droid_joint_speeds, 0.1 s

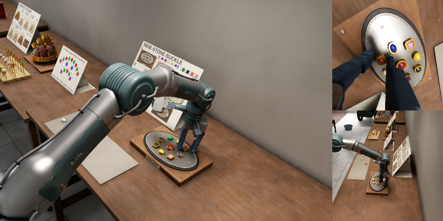R joints 5 55 63 9 67 -41, 714 -23 50, -9 15 -98, -53 83 17, 36. Torso joints 158. Base. Camera -77 -452 785, 71 46 -54, 58 -81 7

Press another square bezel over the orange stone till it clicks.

[0.00, 0.00, 0.00, 0.00, 0.00, 0.00, 0.53, 0.000, 0.000, 0.000, 0.00]
